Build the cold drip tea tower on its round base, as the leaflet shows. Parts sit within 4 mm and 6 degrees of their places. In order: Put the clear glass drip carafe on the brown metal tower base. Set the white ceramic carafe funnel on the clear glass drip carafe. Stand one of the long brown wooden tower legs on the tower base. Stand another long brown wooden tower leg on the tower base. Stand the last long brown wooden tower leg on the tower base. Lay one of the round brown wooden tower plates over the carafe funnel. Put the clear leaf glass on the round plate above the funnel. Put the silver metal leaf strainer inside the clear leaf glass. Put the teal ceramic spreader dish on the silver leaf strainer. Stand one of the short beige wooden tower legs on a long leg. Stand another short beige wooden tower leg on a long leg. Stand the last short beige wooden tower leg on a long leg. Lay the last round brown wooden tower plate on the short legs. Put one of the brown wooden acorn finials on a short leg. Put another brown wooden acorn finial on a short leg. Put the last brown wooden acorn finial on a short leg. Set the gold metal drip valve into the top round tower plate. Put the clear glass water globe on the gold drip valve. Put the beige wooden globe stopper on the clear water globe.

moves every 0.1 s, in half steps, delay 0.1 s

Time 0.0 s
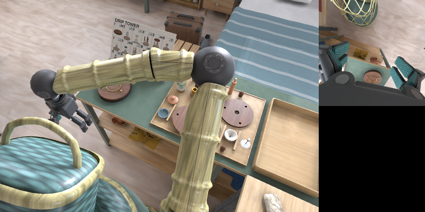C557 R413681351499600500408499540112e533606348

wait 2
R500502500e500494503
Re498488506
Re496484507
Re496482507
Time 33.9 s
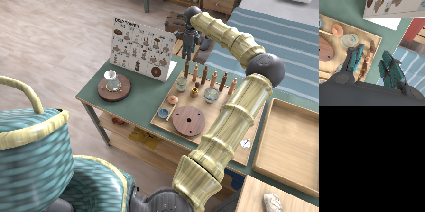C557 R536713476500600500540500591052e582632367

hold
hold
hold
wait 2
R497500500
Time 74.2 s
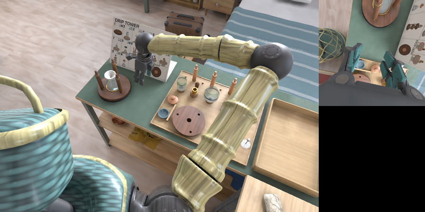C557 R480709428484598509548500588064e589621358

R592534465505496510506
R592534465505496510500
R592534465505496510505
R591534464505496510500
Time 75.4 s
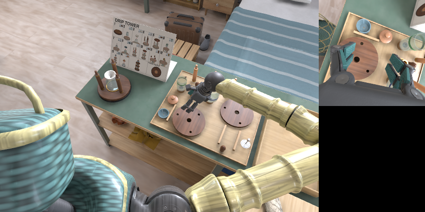C557 R537737407462591517541499591091e628649304

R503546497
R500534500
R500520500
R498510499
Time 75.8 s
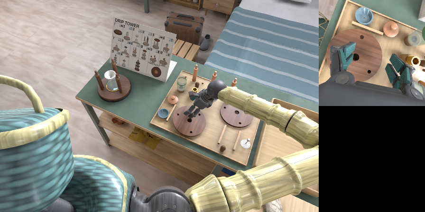C557 R539746406462591517541500591091e627651306

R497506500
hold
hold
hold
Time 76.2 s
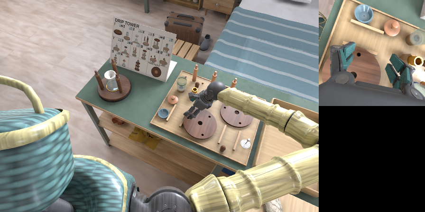C557 R538747406462591517541500591091e627651306

R501496498
R507496498
R522498495500500497500
R539500491498500496500
R550500487498500496500
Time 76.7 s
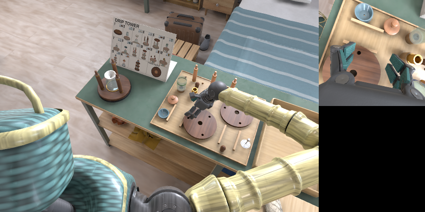C557 R542747405463591517541499591091e628651303

R552502488500500494500
R542506491498500496500
R526510493498500496500
R513510498
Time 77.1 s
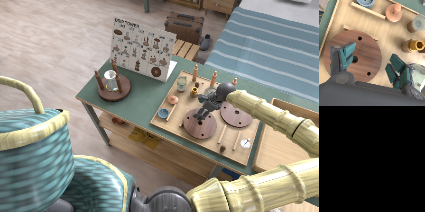C557 R552748403465592516541499591091e630653297

R503506500
hold
hold
hold
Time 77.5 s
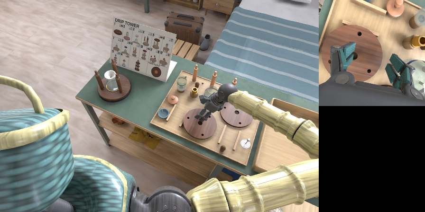C557 R553749403466593516541499591091e630653297

hold
hold
R497498500
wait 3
R498506499
R497512500e500508503
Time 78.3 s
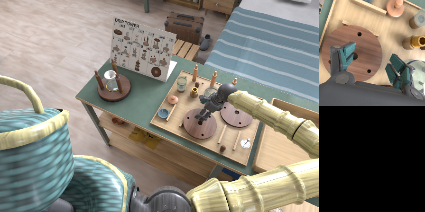C557 R553749403466593516541499591091e630653297

R499520502
R499528502
R497526500
R497522500
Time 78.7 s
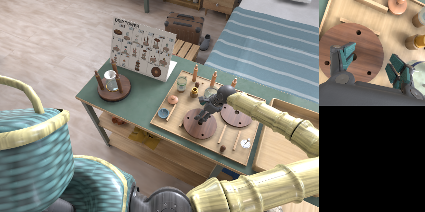C557 R553755403466593516541499591091e629654299

R497514500500500500500
R499508502
hold
hold
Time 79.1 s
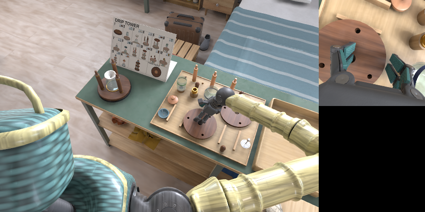C557 R553758403466593516541499591091e629654301

R498498499500500500460
R498498499500500500460
R498498499500500500460
R497502500500500500490
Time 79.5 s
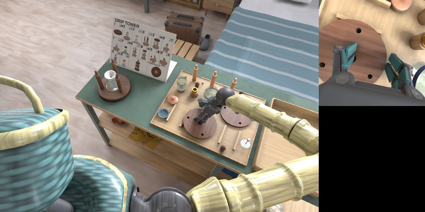C557 R553757403466593516541499591083e629654300

R497502500500500500490
R497502500500500500490
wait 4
R497498500
R497492500
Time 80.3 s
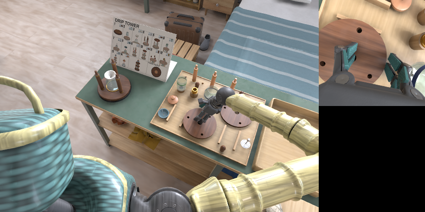C557 R553757403466593515540500591083e629654301

R497476500
R494458500
R481440507500498500500
R463430516498494499500
